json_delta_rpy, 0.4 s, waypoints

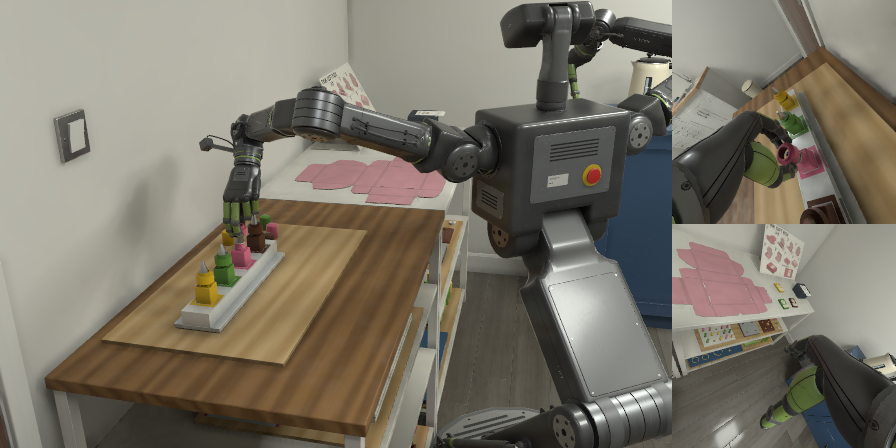R 383 -306 313, 0 0 -100, 100 0 0, 96, tips 15 -12 123, 21 106 124, 4 106 125, -13 107 122, -28 104 102. L 220 652 137, -2 0 -100, 88 -48 -1, 27, tips 15 -25 124, 24 -67 125, 6 -67 125, -10 -42 56, -22 -41 51. Base. Camera -1220 925 707, 88 -31 -36, -34 -94 -3

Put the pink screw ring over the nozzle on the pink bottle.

{"right": {"position": {"x": -0.6, "y": -0.6, "z": 0.6}}, "left": {"position": {"x": 0.0, "y": 0.0, "z": -18.0}, "rotation": {"roll": 0.0, "pitch": -0.1, "yaw": 0.0}, "grip": 0.13, "thumb": {"thumb_x": 2.0, "thumb_y": -22.6, "thumb_z": -6.9}, "index": {"index_x": -2.0, "index_y": 12.8, "index_z": -3.8}, "middle": {"middle_x": -0.8, "middle_y": 9.7, "middle_z": -3.6}, "ring": {"ring_x": -0.2, "ring_y": -0.3, "ring_z": -0.3}, "little": {"little_x": 0.7, "little_y": 0.8, "little_z": 1.0}}, "base": {"forward": 0.2, "left": 0.1, "turn_left": 0.0}}
